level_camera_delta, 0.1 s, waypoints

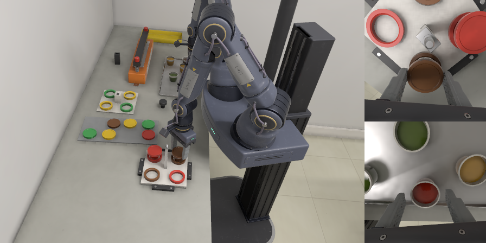R 119 904 1467, -1 100 0, -7 0 100, 62. L 60 902 887, 0 100 0, -63 0 77, 54. Base. Camera 962, 5 65 76, 100 -8 0

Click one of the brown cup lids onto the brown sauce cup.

R502514500500499499500 L500513500500502500491
